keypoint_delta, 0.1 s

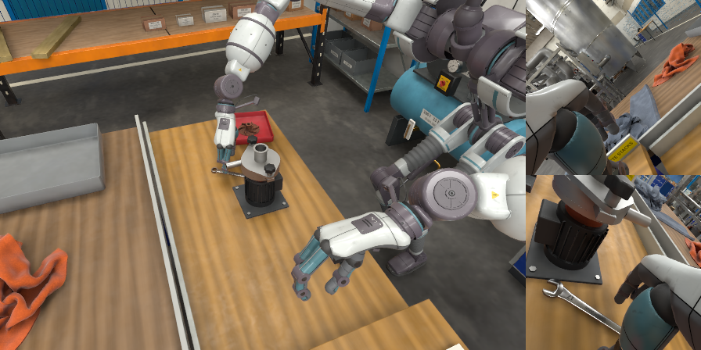R -109 778 909, -1 100 1, -18 1 -98, 47, tips 21 13 151, 21 107 154, 8 54 93. L 106 541 301, -35 89 -30, 88 42 21, 43, tips 21 -26 153, 30 -90 155, 6 -90 154. Base. Camera 1528, 1 68 73, 100 -2 0

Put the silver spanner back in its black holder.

R507505493499500488503500512t502509485i502490487m500500500 L500501500496497499504501501t501499500m500500500 B500500500
